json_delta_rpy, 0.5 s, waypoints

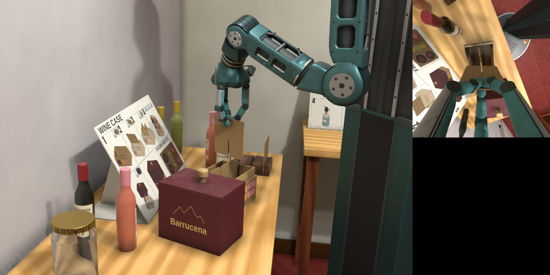R 202 -243 235, -2 0 -100, 8 100 -1, 0, tips 0 -4 150, 4 2 150, -10 6 153. Base. Camera 760 811 537, -41 -87 -28, -91 42 2

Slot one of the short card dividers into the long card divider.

{"arm": {"position": {"x": 29.0, "y": 18.0, "z": -4.3}, "rotation": {"roll": 0.3, "pitch": -0.7, "yaw": 7.3}, "grip": 0.13, "thumb": {"thumb_x": 0.0, "thumb_y": 16.8, "thumb_z": -11.4}, "index": {"index_x": -22.4, "index_y": -12.9, "index_z": -18.6}, "middle": {"middle_x": 27.2, "middle_y": -15.5, "middle_z": -20.4}}}
